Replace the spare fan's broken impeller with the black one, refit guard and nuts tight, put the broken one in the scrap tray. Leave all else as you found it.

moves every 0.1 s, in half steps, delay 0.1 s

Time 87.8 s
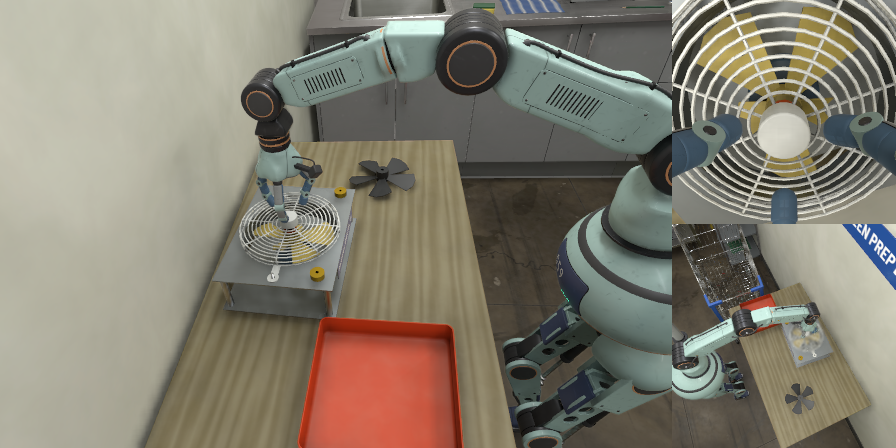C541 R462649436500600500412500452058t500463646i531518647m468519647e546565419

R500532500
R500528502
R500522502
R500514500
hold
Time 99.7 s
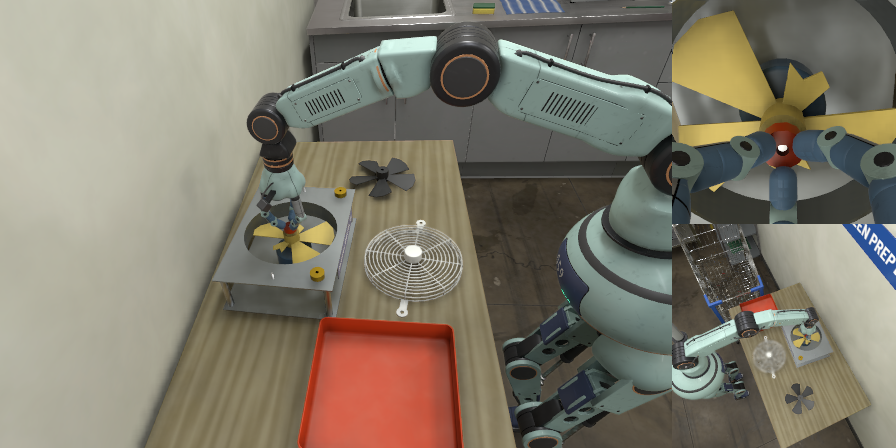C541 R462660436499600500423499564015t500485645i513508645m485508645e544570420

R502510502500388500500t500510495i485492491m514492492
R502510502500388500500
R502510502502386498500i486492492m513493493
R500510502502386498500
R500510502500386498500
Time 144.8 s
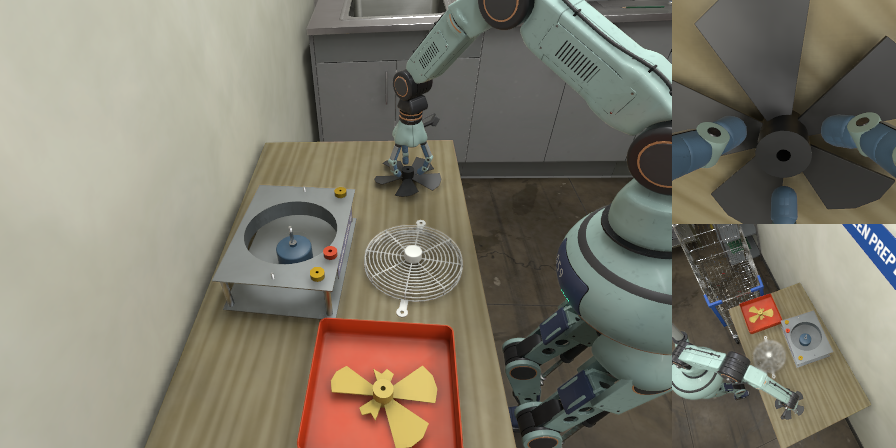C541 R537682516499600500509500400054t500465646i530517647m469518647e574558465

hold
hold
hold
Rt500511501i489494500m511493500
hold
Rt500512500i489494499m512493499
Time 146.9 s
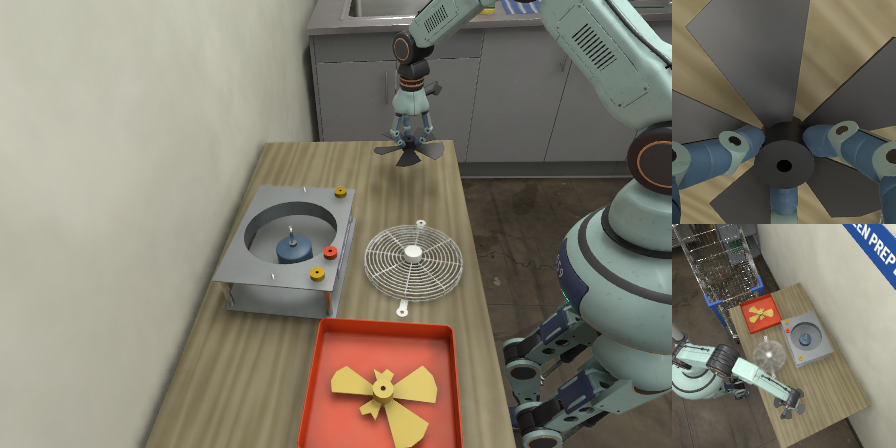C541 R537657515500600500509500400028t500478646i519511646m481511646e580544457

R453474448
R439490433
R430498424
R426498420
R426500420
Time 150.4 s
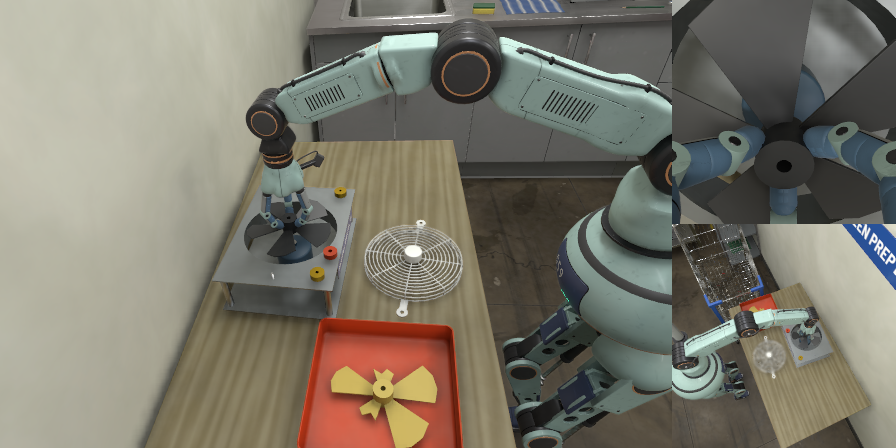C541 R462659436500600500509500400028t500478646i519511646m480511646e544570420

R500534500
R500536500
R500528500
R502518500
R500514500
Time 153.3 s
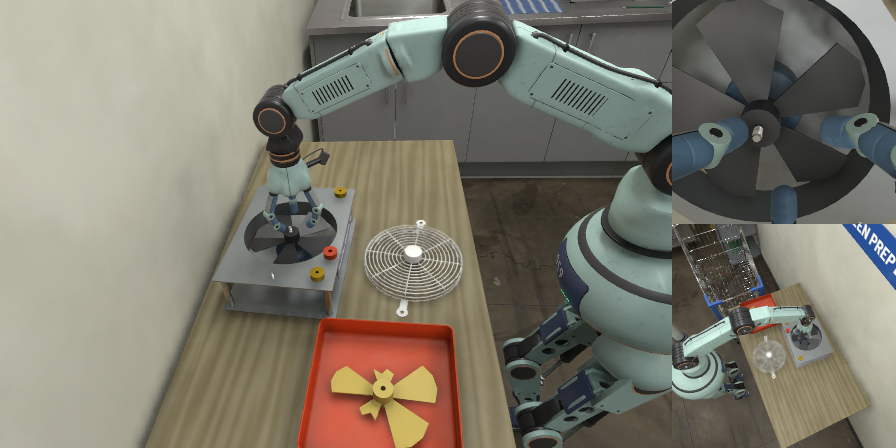C541 R469653430499600500521500402051t500467646i529517647m471517647e551555415

R569498433500464498500
R561500441500468498500
R544500458500478498500
R527500475500486500500
R513500489
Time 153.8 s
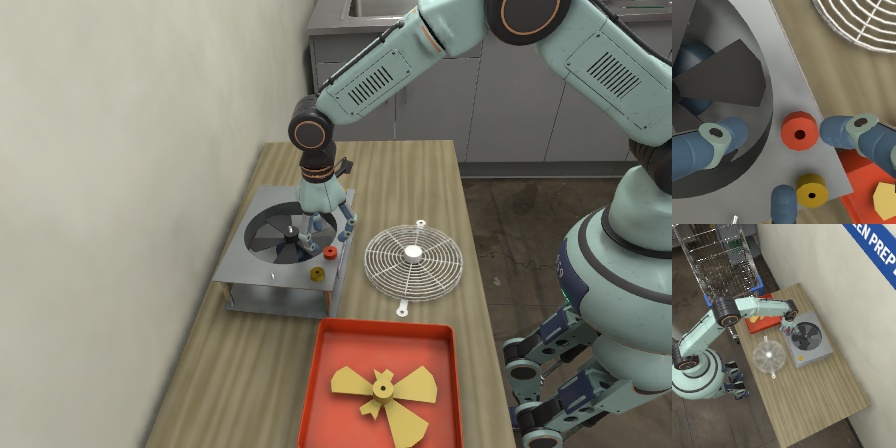C541 R484653416500600500545501411051t500467646i529517647m471517647e558544409

R502500496
hold
hold
R500506500500490498500t500504500i496498500m504498500
R500512500500478500500t500504499i494497498m506497498
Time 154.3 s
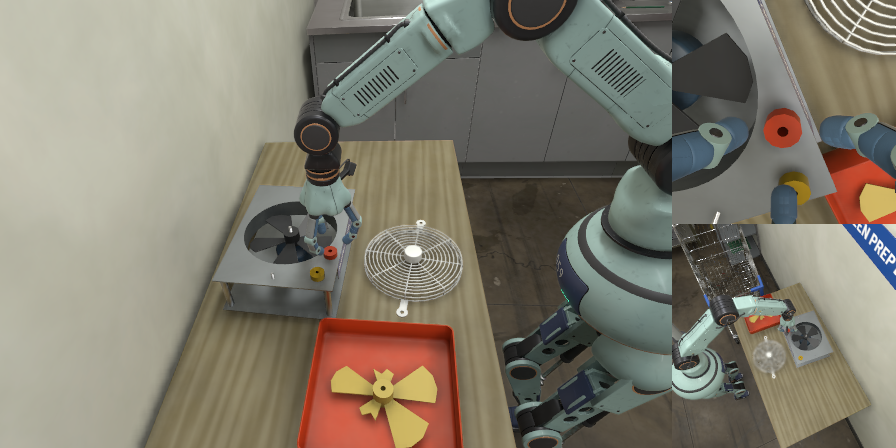C541 R485653414499600500548501412051t500467646i529517647m471517647e559542409

R498520500500458500500t500503500i497499500m503498500
R498528500500440500500t500504499i493496498m506496498
R498534500500432500500t500499501i501500501m499500501
R500532500500434500500t500505499i493496498m507496498
R500524500500450500500t500499501i503502501m497502501
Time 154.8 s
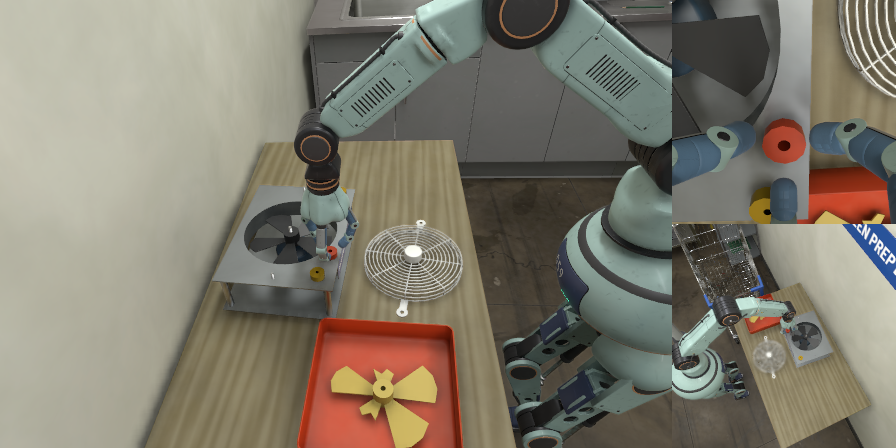C541 R485659414500600500580500440038t500472646i523513646m477513646e556546409

R500514500500470500500m497502501
R500506500500486500500
hold
hold
Rt500506500i495497500m505497500
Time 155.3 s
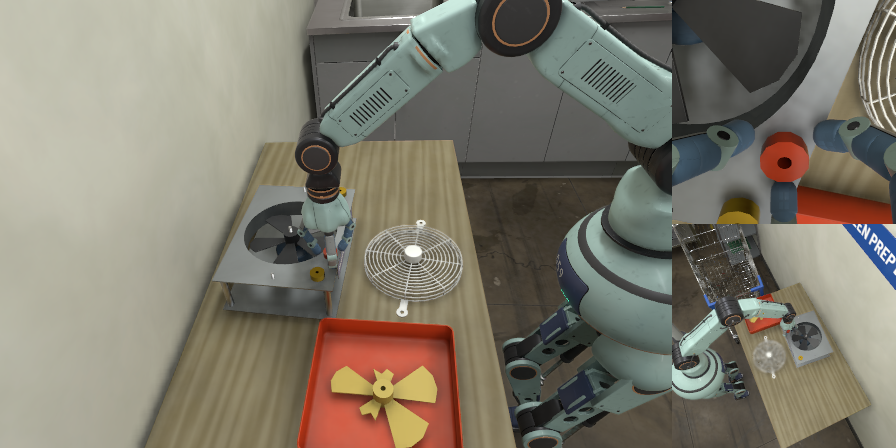C541 R485662414500600500593500464042t500471647i525515646m475515647e555547409

Rt500512500i490494500m510494500
Rt500511500i490494500m510494500
Rt500503499i496497499m504498499
Rt500505497i492496496m508496496
Rt500509496i489494494m511494494
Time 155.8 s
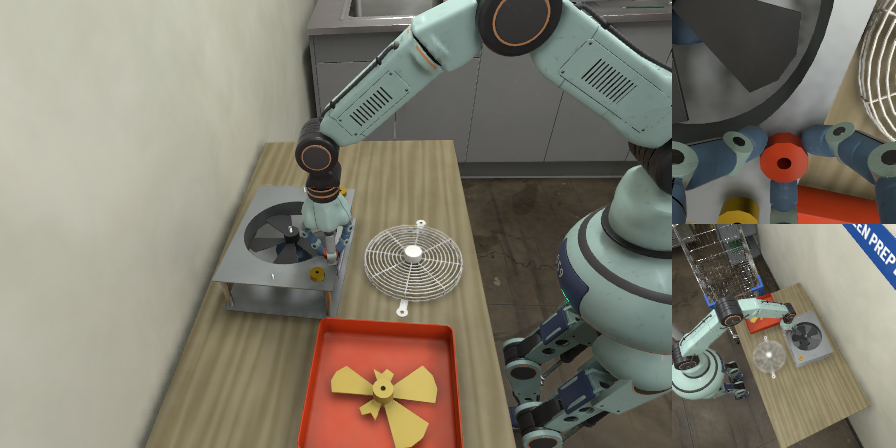C541 R485662414500600500593500463026t500479647i518510647m482510647e555547409

hold
R500488502
R496476504
R485476513
R475482527
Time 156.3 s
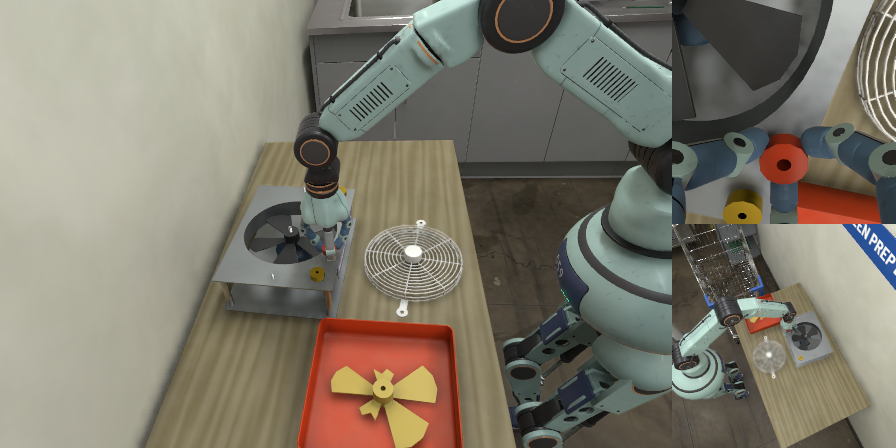C541 R483659415500600500593500463024t500481646i517510646m483510646e556547409

R458490540
R445496549
R441500555
R441500557
R445500553
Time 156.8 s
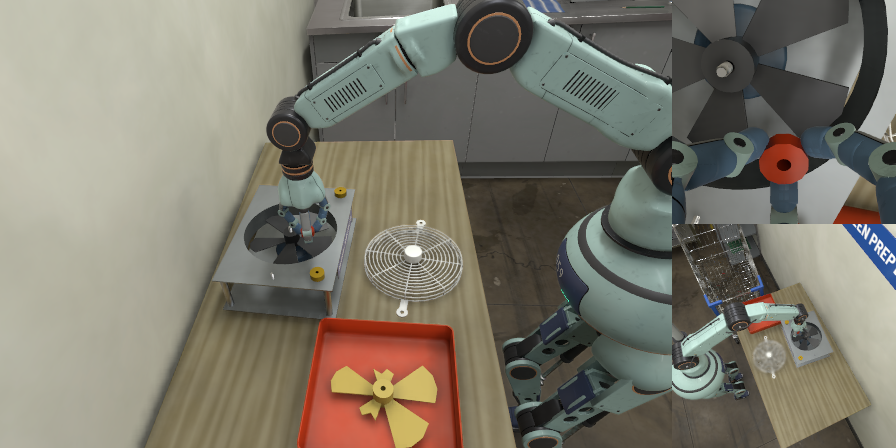C541 R471657427501600500593499463024t500481646i517510646m483510646e550555414

R450502546
R466506530
R483508517
R494504506
hold
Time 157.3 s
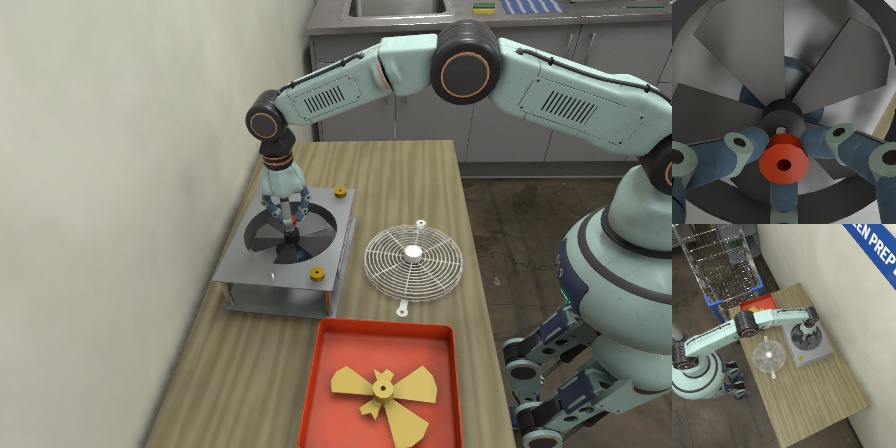C541 R462658436500600500593500463024t500481646i517510646m483510646e544570420

hold
Ri491493495m509494495
hold
R498506502
R498512502
R498514500
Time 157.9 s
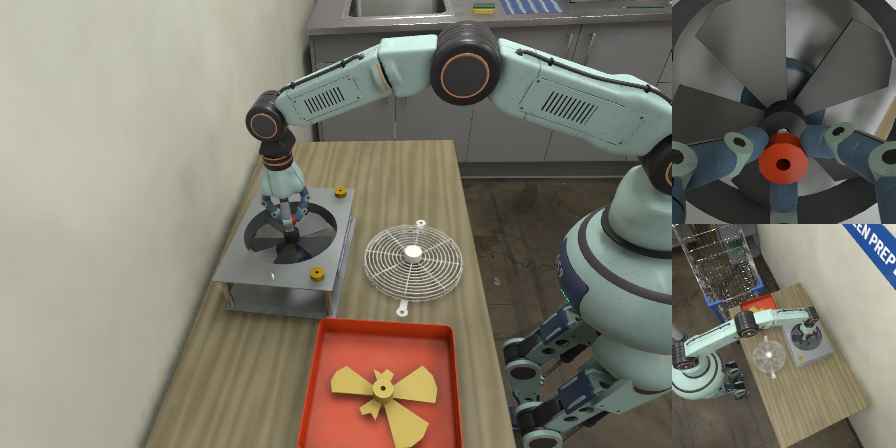C541 R462659436500600500593500463024t500481646i518510646m483510646e544570420

R500512500
hold
hold
hold
R500504500
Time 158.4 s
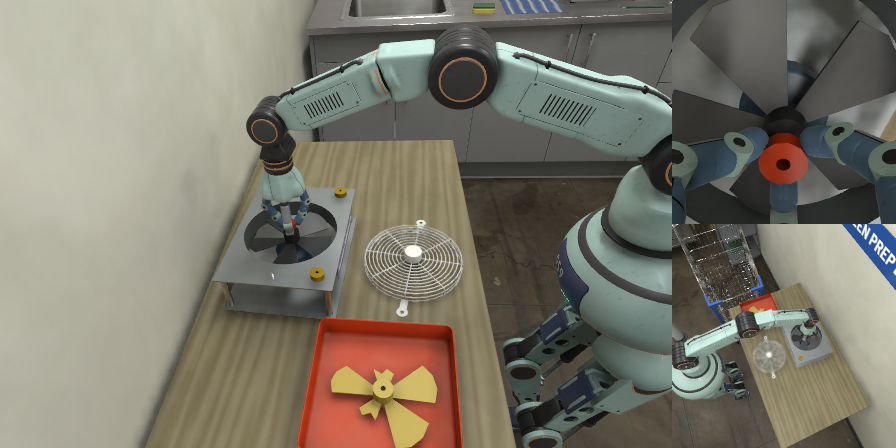C541 R462661436500600500593500463024t500481646i518510646m483510646e543571420

R500508500
R500510500
R500508500500504500500
R500504500500528500500
R500504500500556500500
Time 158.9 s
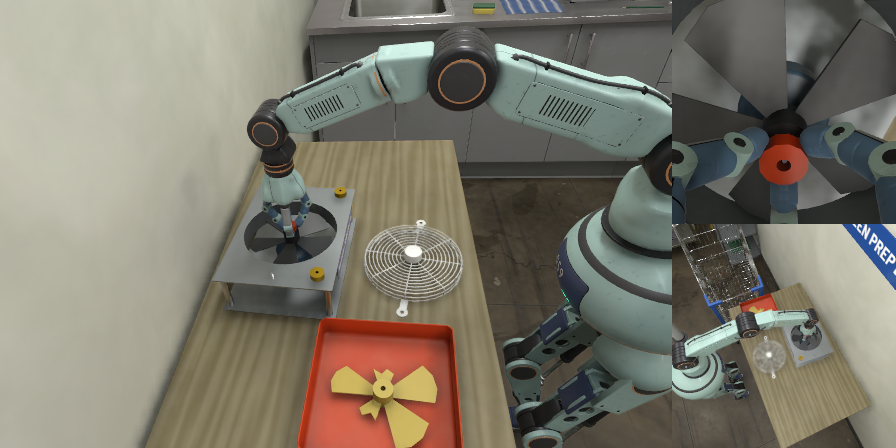C541 R462663436500600500590500456024t500481646i518510646m483510646e543572420

R500504500500584500500t500508496i491495496m508493496
R500504500498602500500
R500504500498610500500
R500504500500612500500
R500504500500612498500
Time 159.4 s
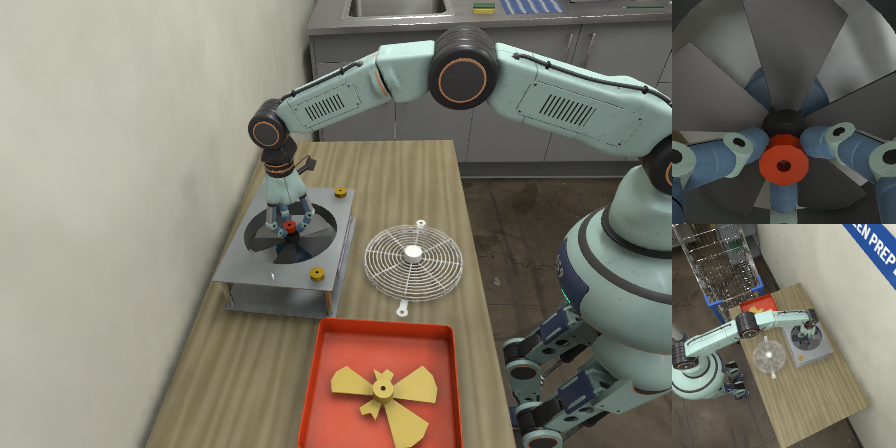C541 R462663436499600500529500404024t500481646i518510646m483510646e543572420

R500504500500612498500
R500504500500610500500
R500504500500612500500
R500504500498614500500
R500504500498614500500
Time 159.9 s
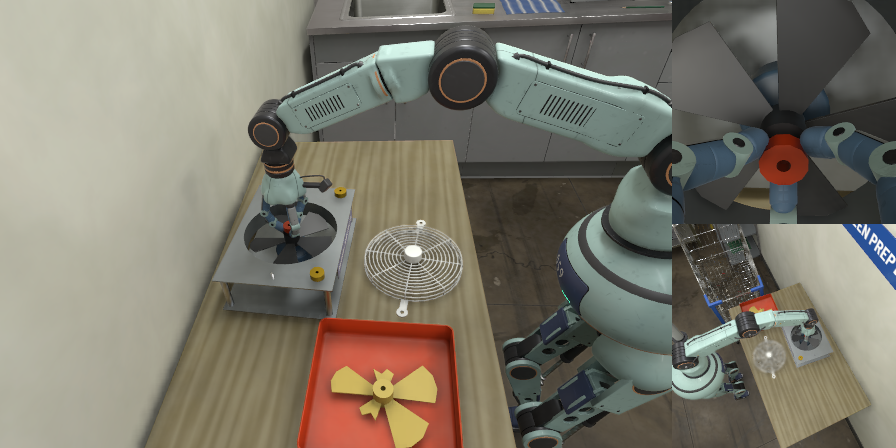C541 R462663436500600500433500426024t500481646i518510646m483510646e543572420

R500504502500612498500
R500504502500612498500
R500504500500612500500
R500504500500612500500
R500504500498612500500
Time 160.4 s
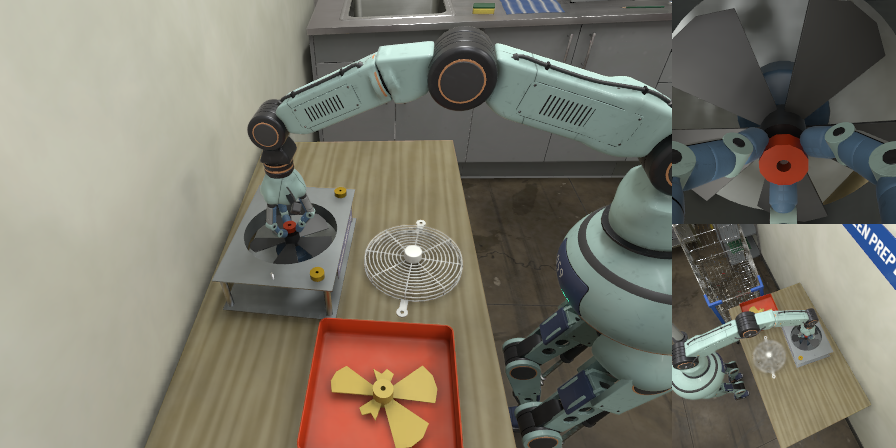C541 R462663436500600500402500521024t500481646i518510646m483510646e543572420

R500504502498612500500
R500504502500612500500
R500504500500614498500
R500504500500612498500
R500504500500612500500
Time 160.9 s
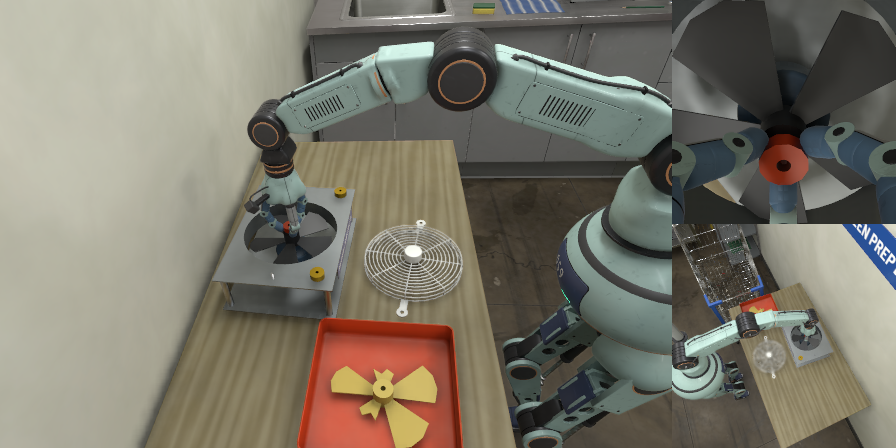C541 R462663436500600500469500595024t500481646i518510646m483510646e543572420

R500504500500612500500
R500504500500612500500
R500504500500612500500
R500504500500612500500
R500504500500612500500
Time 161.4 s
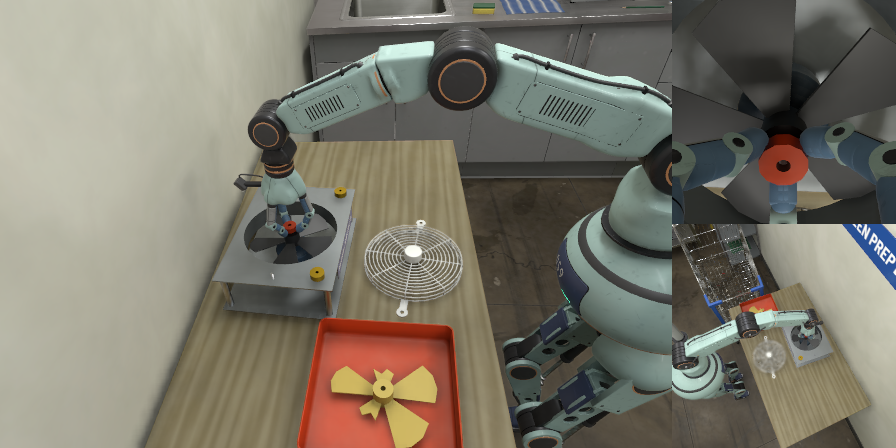C541 R462663436499600500566500575024t500481646i518510646m483509646e543572420

R500504500500608498500
R500504500498594498500
R500504500500572500500
R500504500500542500500
R500504500500516500500
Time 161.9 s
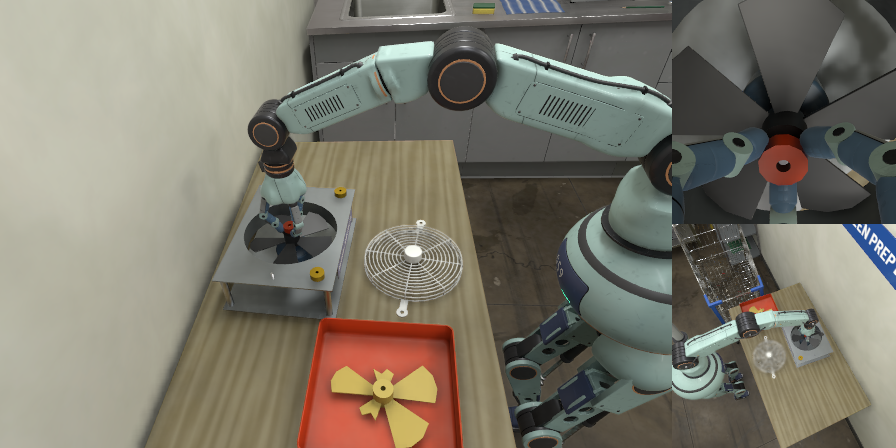C541 R462663436500600500600500502024t500481646i518510646m483509646e543572420

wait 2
Rt500506497i493495497m506495497
Rt500502499i498498499m502498499
Rt500499500i501501500m499501500
Rt500497500i503502500m497502500
Rt500497500
Ri502501500
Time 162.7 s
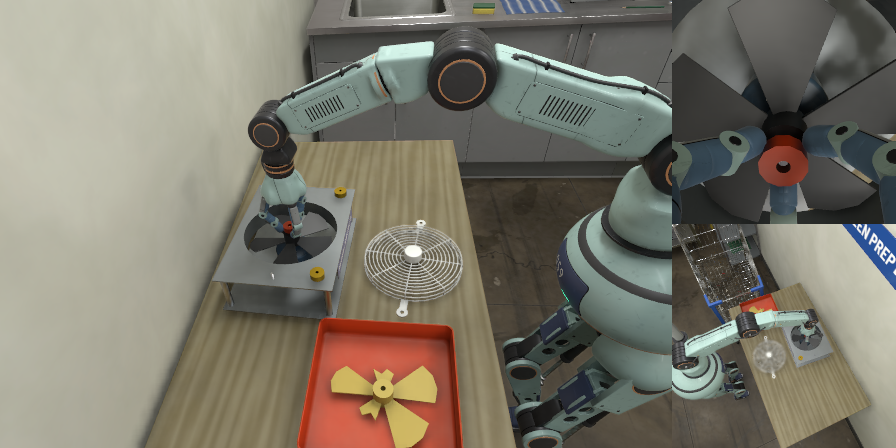C541 R462664436500600500600500499030t500478646i520511646m480511646e543572420

R500498500t500498500
Rt500498501i502501501m499501501
Rt500498501m498501501
hold
R500498500t500499500
R500488500
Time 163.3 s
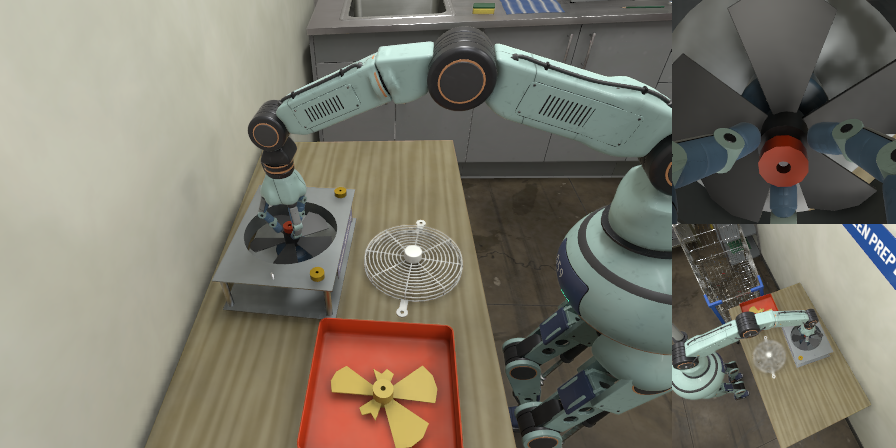C541 R462663436500600500600500499035t500475647i522513647m478512647e543572420

R500476500
R500474500500498500500
R500478500500492500500
R500484500500474500500
R500492500500454500500
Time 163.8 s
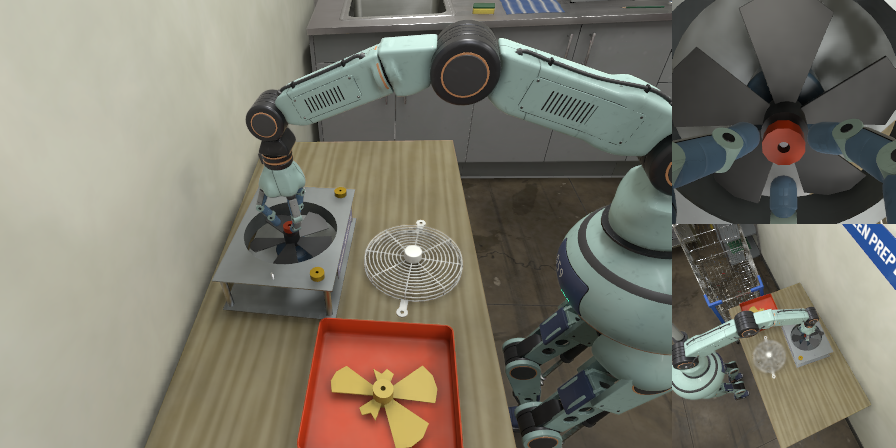C541 R462658436500600500600500504035t500474647i522513647m478512647e544570420

R500496500500430500500
R500498500500410500500
R500500500500398500500
R500502500500394500500
R500500500500392500500
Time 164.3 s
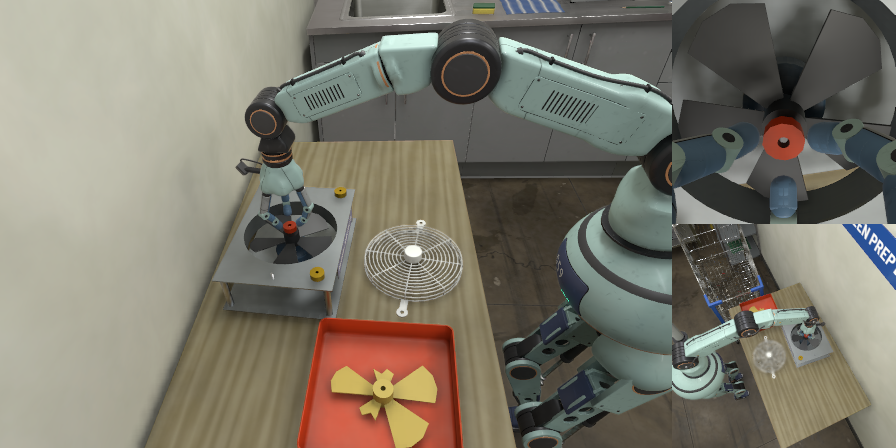C541 R462657436500600500569500572035t500474647i522513647m478512647e544569420

R500500500500392500500
R500500500500394502500
R500500500500392502500
R500498500500392500500
R500500500500392500500
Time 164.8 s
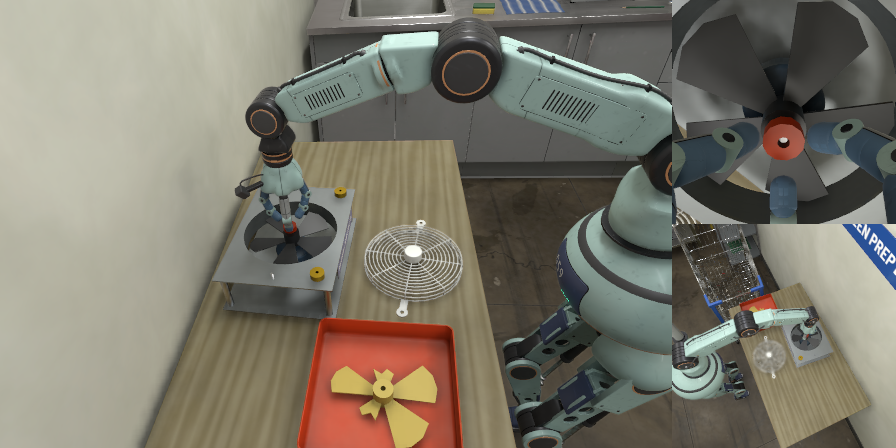C541 R462657436499600500475500597035t500474647i522513647m478512647e544569420

R500500500500394500500
R500500500500394500500
R500500500500392500500
R500500500500394500500
R500500500500392500500
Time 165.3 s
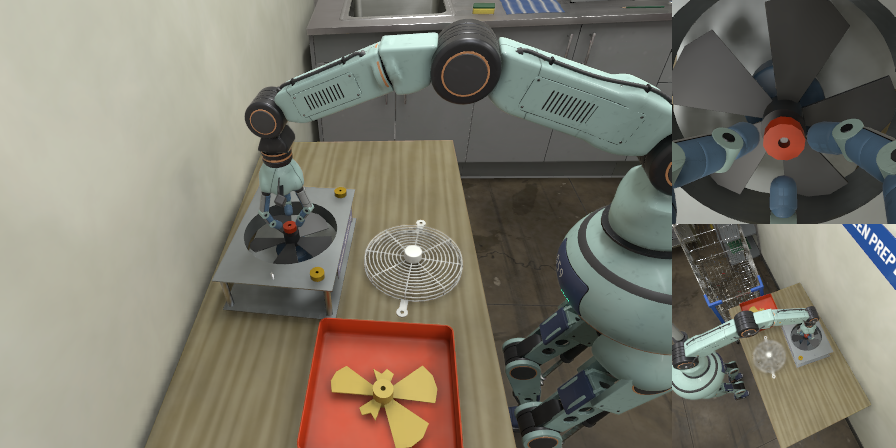C541 R462657436500600500405500531035t500474647i522513647m478512647e544569420

R500500500500392500500
R500500500500394502500
R502500500500396502500
R500500500502404500500
R500500500502418500500
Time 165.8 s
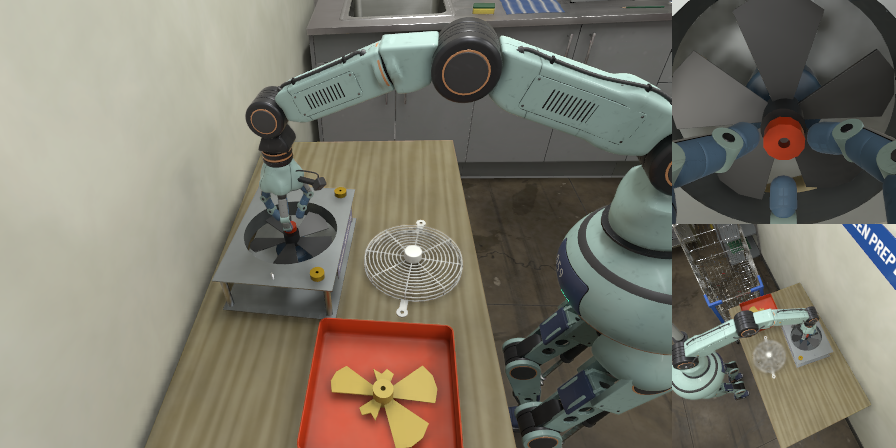C541 R462657436500600500428500431035t500474647i522513647m478512647e544569420

R500500500500444500500
R500500500500466500500
R500502500500484500500
R500500500500496500500
hold
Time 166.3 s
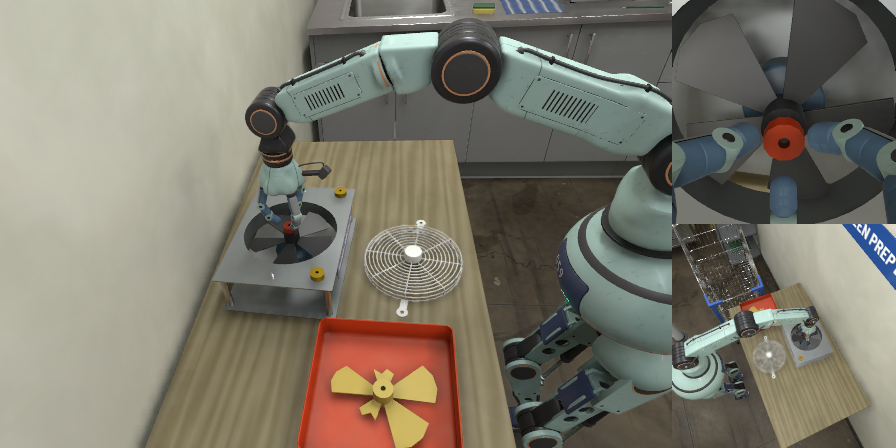C541 R462657436500600500452500412035t500474647i522513647m478512647e544569420

hold
R500500500500492500500t500506500i495498500m506497500
R500500500500480500500t500511500m509495500
R500500500500462500500t500505500i495497500m505498500
R500502500500444500500t500505500i495497500m505497500
R500502500500426500500i495497500
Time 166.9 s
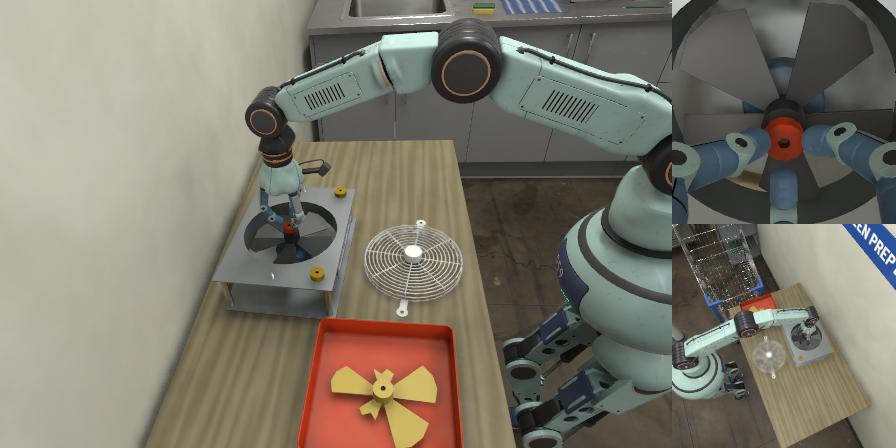C541 R462657436500600500466500406022t500482647i518511647m484509647e544569420

R500502500500414500500t500508497i491495495m510494495
R500502500500408500500t500501499i498499499m502499499
R500502498500404502500t500499501i501500501m499501501
R500500498500404502500
R500500500500408500500t500499501
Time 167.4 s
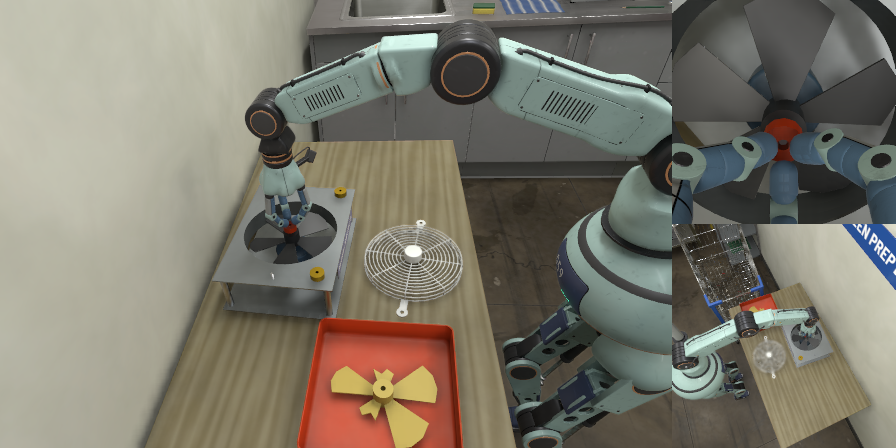C541 R462657436500600500544500410011t500486646i512507645m489506646e544569420

R500502500500420500500
R498502500500434500500
R500500500500454500500
R500502500500472500500
R500508500500486502500
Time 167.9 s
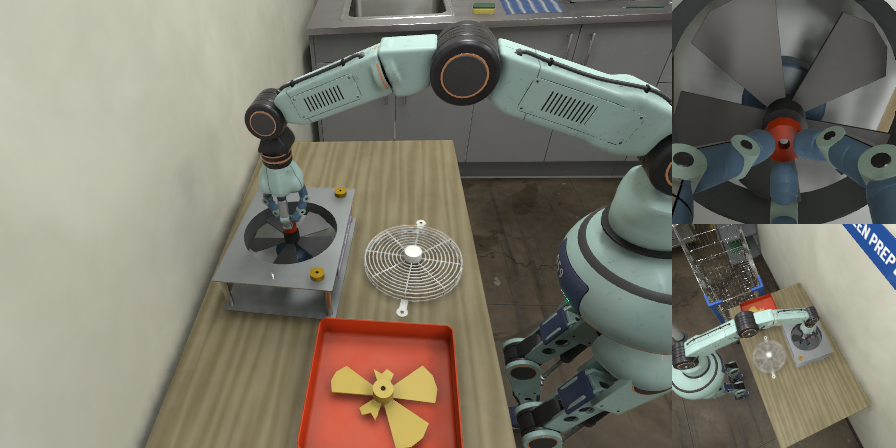C541 R462658436500600500591500458014t500485647i514508647m487507647e544570420

R500514500500502500500
R500508500500530500500
R500508502500556500500m499500500
R500508502500584500500
R500508502500602498500m498500501
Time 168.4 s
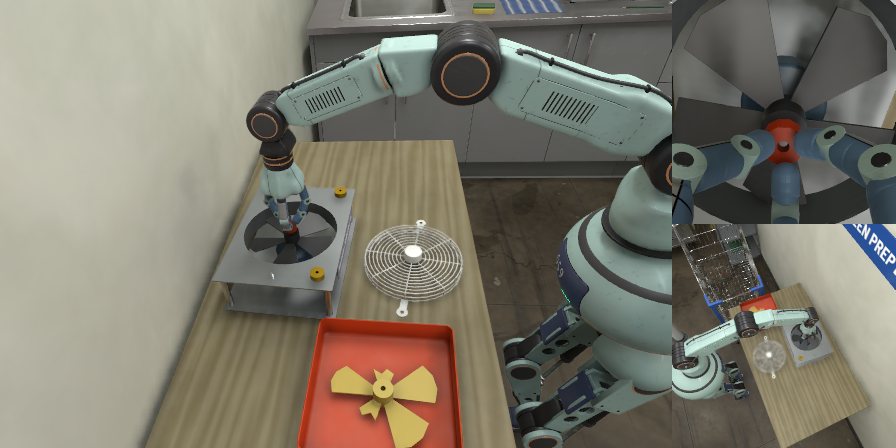C541 R462659436499600499579500439014t500485647i514508647m488508646e544570420

R500506500500612498500i499500499m498499501
R500506500500614498500
R500506502500614498500m497499502
R500506502500612498500i499500500
R500506502500612498500
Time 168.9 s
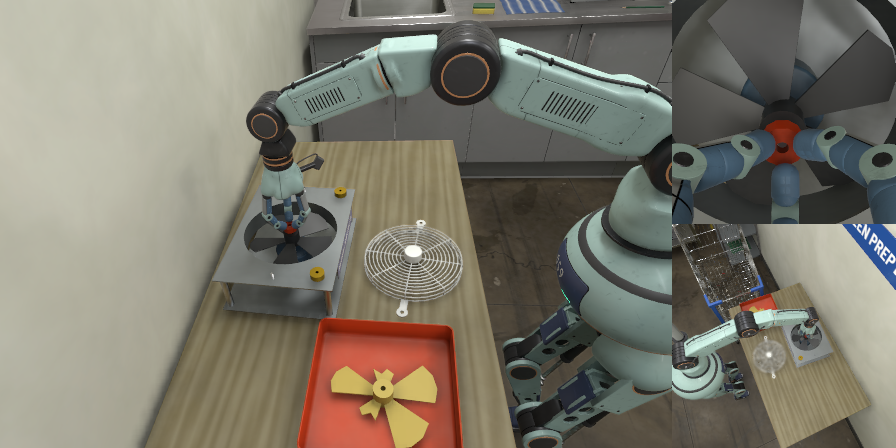C541 R462659436499600499499499400014t500485647i514508646m488508646e544570420

R502508502500612498500
R502508500500612498500
R502508500500612498500m496499502
R502508500500612498500
R502508500498612498500
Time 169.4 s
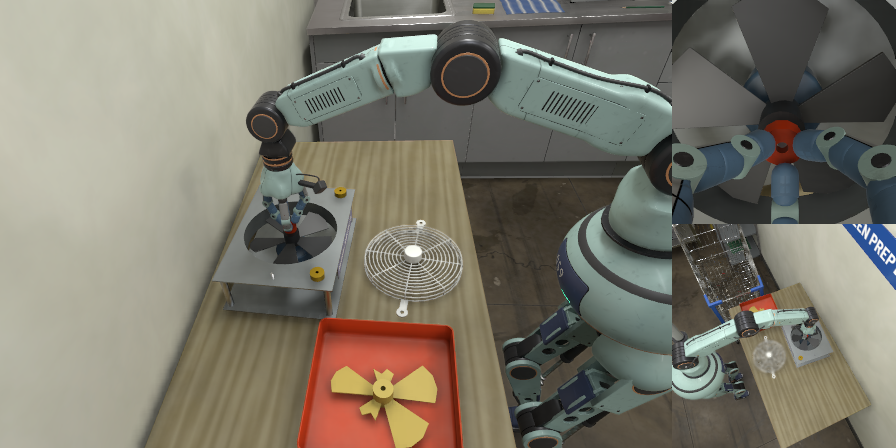C541 R462659436499600500413499450014t500485647i513508647m488508646e544570420

R502508500498612498500
R502508500498612498500
R502508500498612498500
R502508500498614498500m496498502
R502508498498612498500
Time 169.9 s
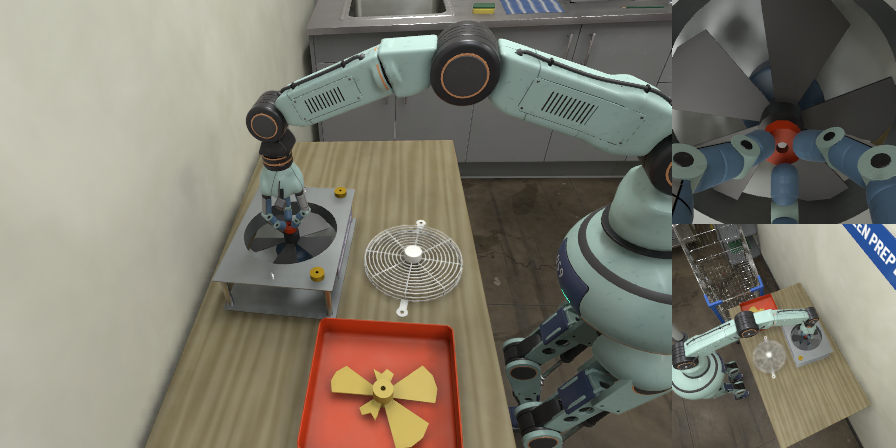C541 R462659436499600500413499550014t500485647i513508647m487508646e544570420

R502508498500612498500
R502508498500612498500
R502508498498614500500
R500508498498614500500m495499501
R500508498498612500500
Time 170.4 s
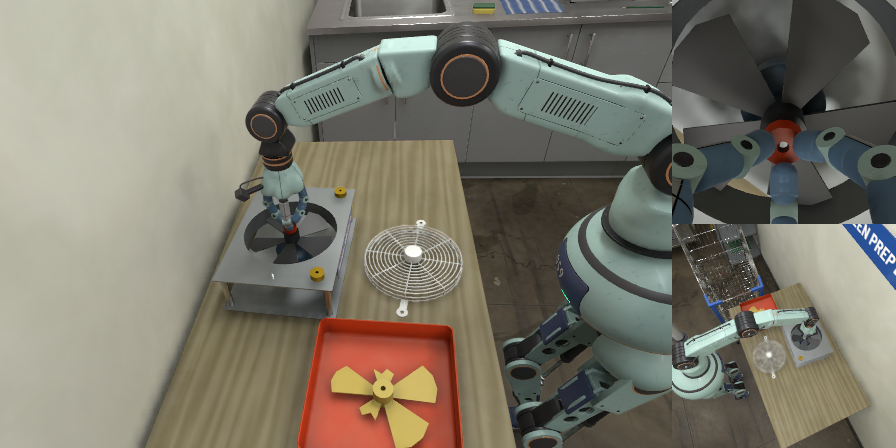C541 R462659436500600500509500600014t500485647i513508647m488507647e544570420

R500508498500614500500
R500508498500612500500
R500508498498612500500i501500501
R500508498498610500500
R500508498500596498500i502500501
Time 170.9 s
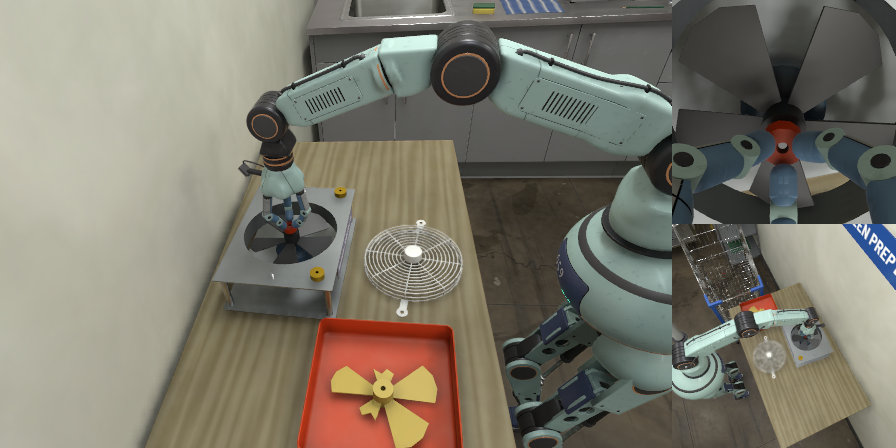C541 R462659436499600500586501552014t500485647i512508646m487507646e544570420

R498508498500574498500m496500502
R498508498500542500500
R498508498500516500500
hold
Ri503500501
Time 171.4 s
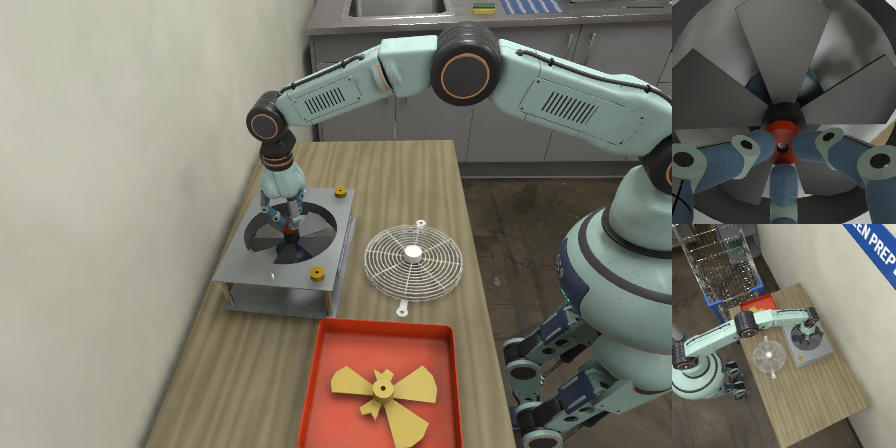C541 R462659436500600500600500499014t500485647i512508646m487507646e544570420

R500506498
R500500500
R498494500500496500500
R498492500500472500500i501501500m496501502
R500494500500444502500i499500500m502501500
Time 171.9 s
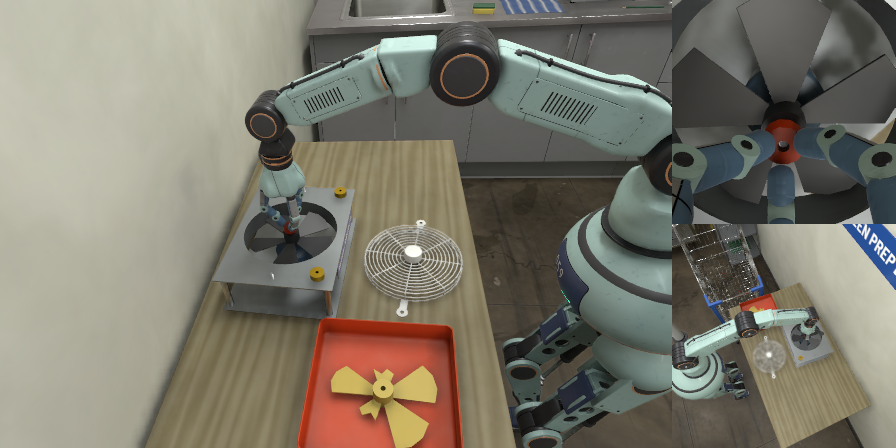C541 R462658436500600500600500508017t500485647i515508647m483507648e544570420

R500496500500418502500m503500499
R500496500500398500500
R500498500500392500500m502500499
R500500500500392500500
R500500500500390500500
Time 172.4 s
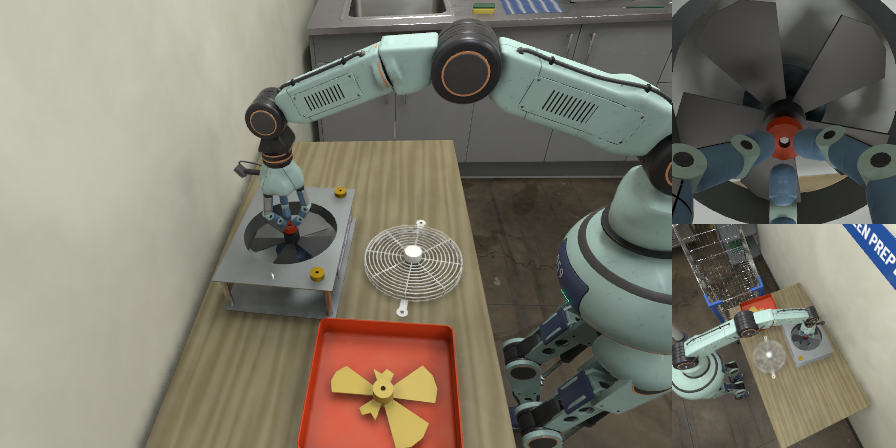C541 R462657436500600500563500578015t500485647i514507647m486508647e544569420

R500502500500388500500
R500502500500390500500
R500500500500390500500
R500500500500390500500
R500500500500392500500
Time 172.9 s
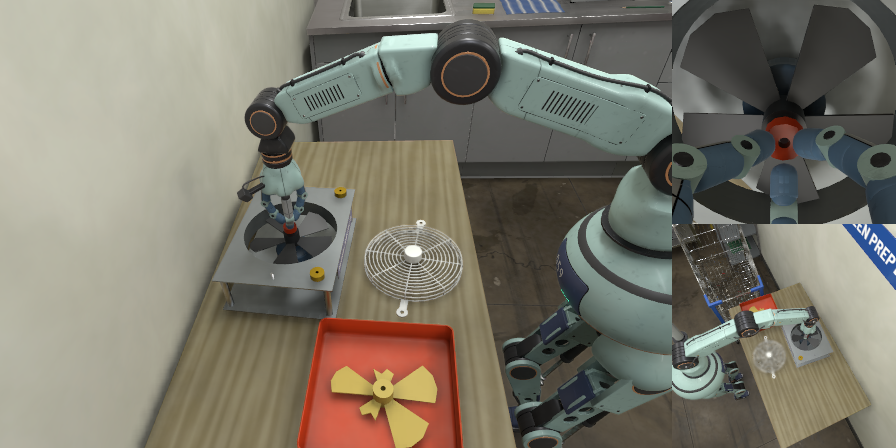C541 R462657436500600500465500593015t500485647i514507647m486508647e544569420

R500500500500390500500
R500500500500388500500
R502500500500388500500
R502500500500390500500
R500500500500390500500
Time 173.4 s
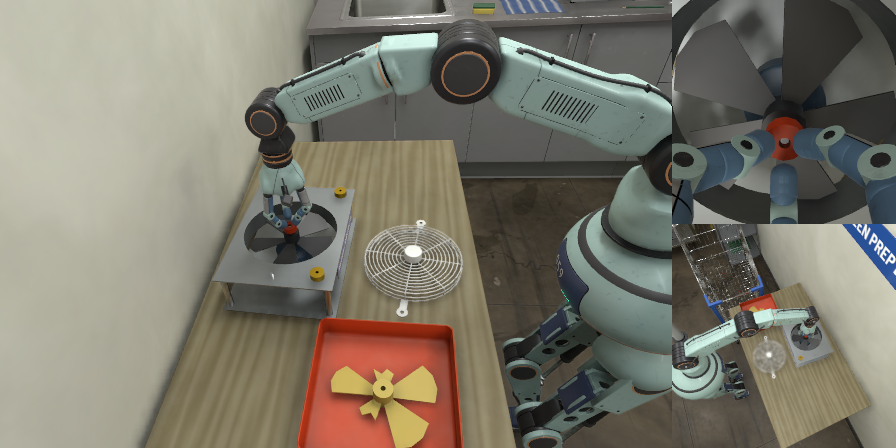C541 R462657436500600500401500517015t500485647i514507647m486508647e544569420

R500502500500390500500
R500502500500390500500
R500500500500390500500
R500500500500390500500
R500500500500390500500
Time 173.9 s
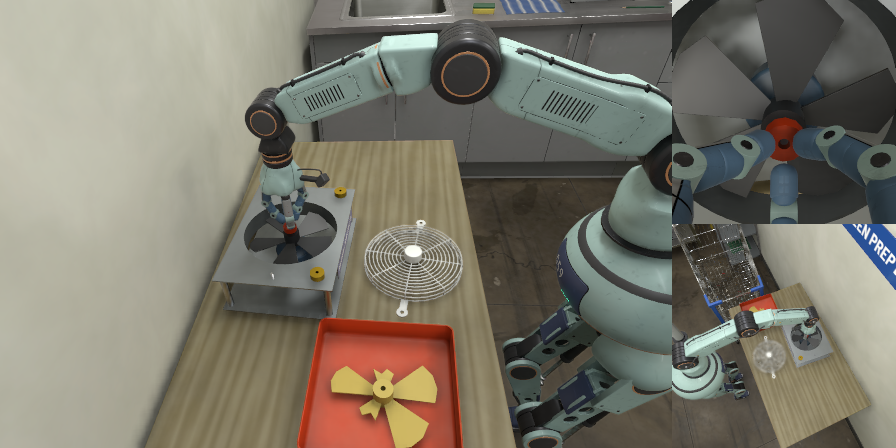C541 R462657436500600500436500423015t500485647i514507647m486508647e544569420

R500500500500390502500
R500500500500390502500
R500500500500390500500
R500500500500390500500
R500502500500390500500
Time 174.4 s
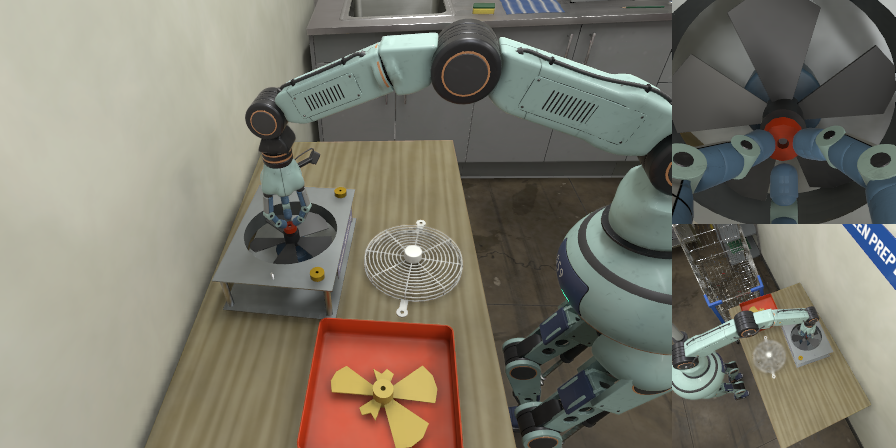C541 R462657436500600500534500406015t500485647i514507647m486508647e544569420

R500502500500394500500
R500504500500408502500
R500504500500428502500
R500508500502458500500
R500514500500490500500
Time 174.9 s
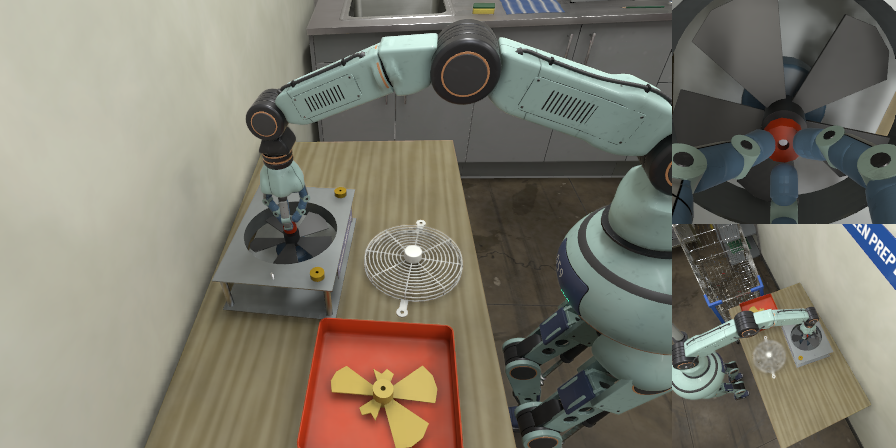C541 R462658436500600500592500461015t500485647i514507647m486508647e544569420

R500510500500526500500
R500506500500558500500i499500500
R498506500500586500500
R500506500500604500500
R500506500500610500500m501498499
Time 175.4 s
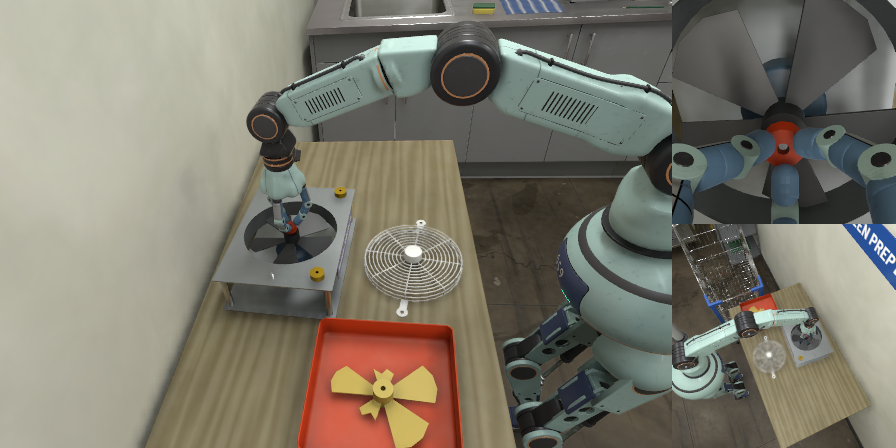C541 R462659436500600500565500424015t500485647i514507647m486509647e544570420

R500506500498612498500
R500506500498614498500i498501500
R500506500500614500500i498501499
R500506500500614500500i498501499
R500506500500612498500m502498499
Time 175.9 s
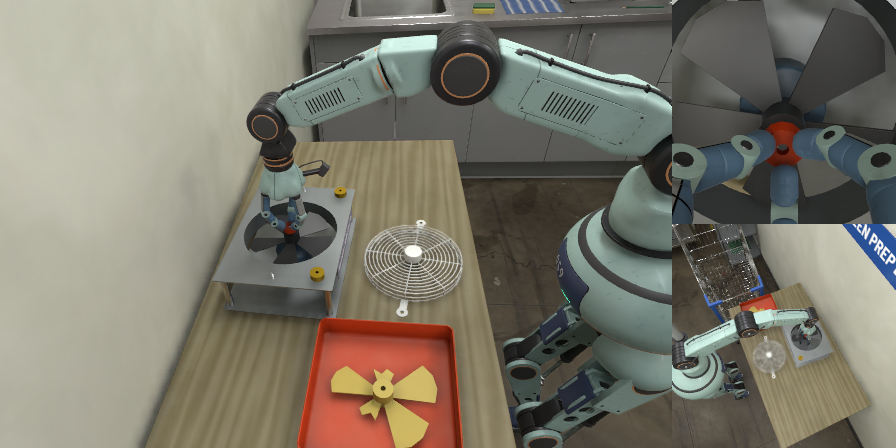C541 R462659436499600500468500405015t500485647i514507647m486508647e544570420

R500506502500612498500i498501500
R500506500500612500500m502497499
R500506500500612500500
R502506500498612498500
R502506502498614498500m503497499
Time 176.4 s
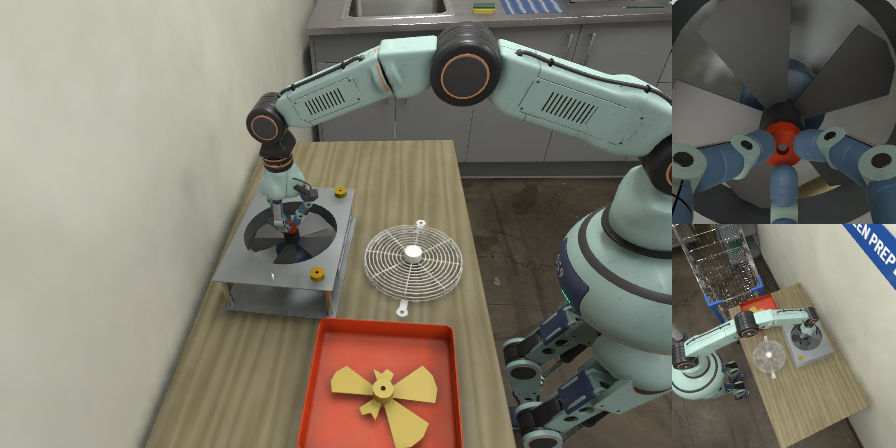C541 R462659436500600500401500489015t500485647i513508647m486508647e544570420

R502506502500614500500
R502506500500614500500t500499500
R502506500498612498500i498500499
R502506500498612498500m503496498
R502506498500612498500
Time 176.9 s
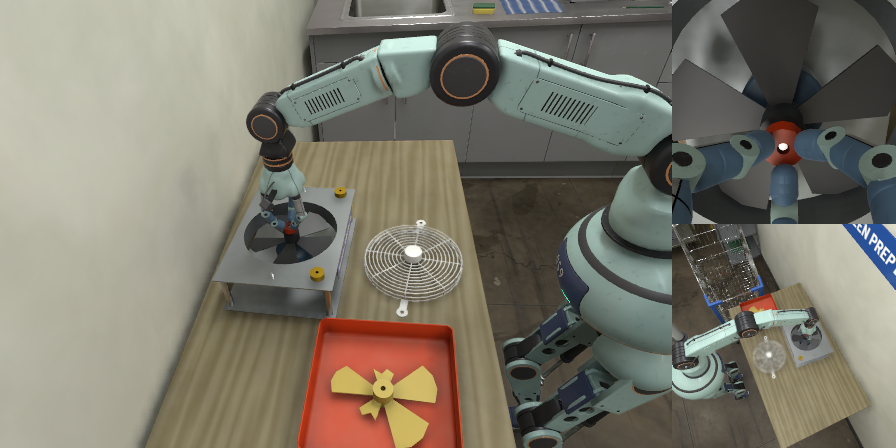C541 R462659436500600500433500574016t500484647i514508647m487508647e544570420

R502508498500612498500
R500508498500614500500
R500510498500614500500i497499499
R500510498498612500500t500501500
R500512498498612500500
